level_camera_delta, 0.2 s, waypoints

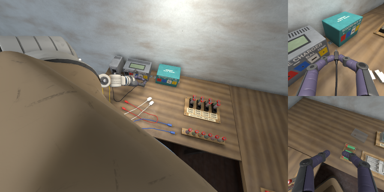R 559 493 -79, 64 77 7, 11 0 -99, 31, tips 0 -24 146, 0 24 146. L 0 610 492, 69 57 46, 56 0 -83, 6, tips 0 13 144, 0 -10 144. Base. Head 49 59. Camera 1512, 0 86 51, 100 0 0

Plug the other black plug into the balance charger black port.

R501501500501501500501t500501499i500500500 L387504526501441499494t500465476i500546460 B500500500 E500500
